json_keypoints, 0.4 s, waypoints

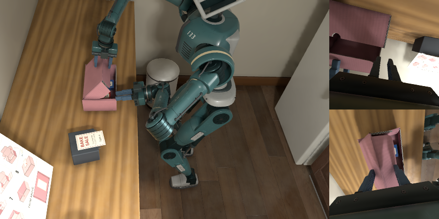R 501 0 168, 14 0 -99, -99 -3 -14, 53. L 426 149 116, 98 0 -19, 0 100 1, 20. Base. Camera 391 1154 1227, -12 -64 -76, -99 7 10
{"right": {"points": [484.4, 0.8, 287.1, 537.4, 1.5, 173.5, 465.5, -0.6, 163.1]}, "left": {"points": [308.1, 149.5, 138.9, 425.9, 169.4, 115.8, 425.8, 129.3, 115.3]}, "base": [0.0, 0.0, 0.000]}

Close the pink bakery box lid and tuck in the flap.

{"right": {"points": [484.5, 1.1, 286.5, 537.1, 1.6, 172.9, 466.2, -0.4, 162.7]}, "left": {"points": [314.0, 213.4, 163.1, 431.8, 233.2, 140.2, 431.7, 193.0, 139.7]}}
